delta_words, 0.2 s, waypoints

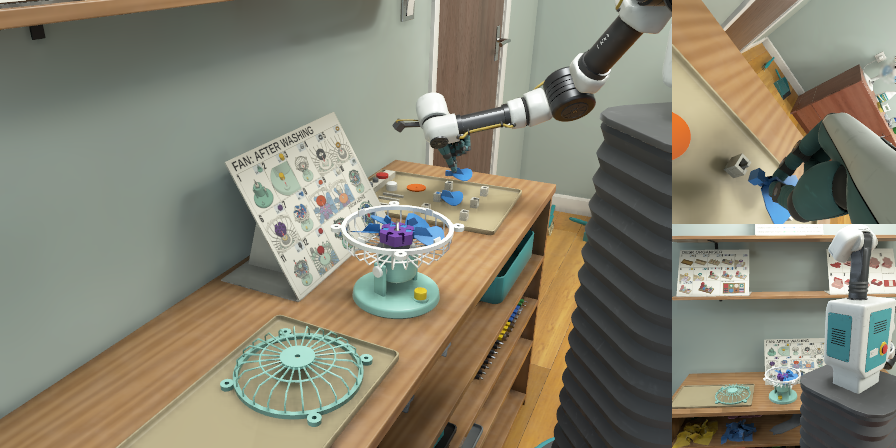R 306 547 1579, 28 96 0, 38 -11 92, 0, tips 15 40 124, 16 53 125, 7 46 63, -10 43 56, -22 42 51. Base. Camera 627, -1 41 91, 100 2 0

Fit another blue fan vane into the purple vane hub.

R left 12 up 13 near 33 ccw 12t501512495i502488495m500499501r500500500l500500500 B500500500
